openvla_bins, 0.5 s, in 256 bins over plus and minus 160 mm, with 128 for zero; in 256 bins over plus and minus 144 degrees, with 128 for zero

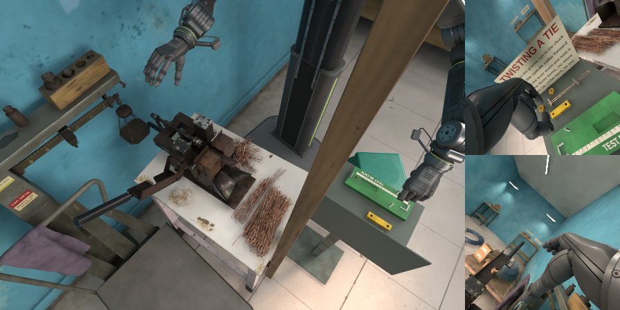R -175 -193 750, -32 88 36, -38 23 -90, 81, tips 13 -10 103, 18 89 104, 3 90 105, -11 90 102, -24 88 86. L 481 106 799, 2 50 87, 61 -69 39, 9, tips 15 -24 90, 15 -55 92, 5 -37 63, -9 -34 56, -18 -33 50. Base. Camera 925, -2 -50 -87

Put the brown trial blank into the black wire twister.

128 128 128 128 128 128 255 128 128 128 128 128 128 128 128 128 128 128 128 128 128 128 95 178 153 128 128 128 30 128 128 128 128 128 128 128 128 128 128 128 128 128 128 128 128 128 128
